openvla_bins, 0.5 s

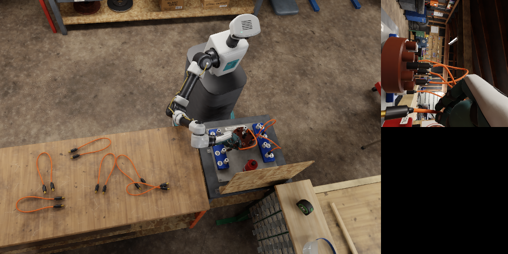R 251 102 1505, 77 60 21, 62 -79 -1, 0, tips 15 36 126, 24 51 126, 3 52 126, -10 43 56, -22 41 51. Base. Camera 2387, 10 -45 -89

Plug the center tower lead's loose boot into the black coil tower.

146 123 79 104 130 125 0 128 128 128 128 128 128 128 128 128 128 128 128 128 128 128 128 128 128
